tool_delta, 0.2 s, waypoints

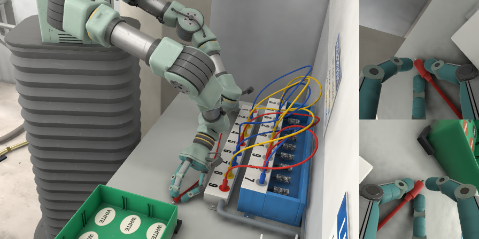R 26 711 774, -42 59 -70, -90 -40 20, 20, tips 0 -17 147, 16 9 147, -15 10 147. L 216 711 1301, 14 59 79, 80 40 -44, 20, tips 0 17 146, 16 -9 147, -15 -9 147. Base. Camera 730, 2 52 85, 100 -4 0

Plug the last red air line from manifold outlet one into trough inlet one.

R498499499500500499493t500503500i496497499m504498499 L498500502500500501492t500497500i496503499m504503499 B500500500
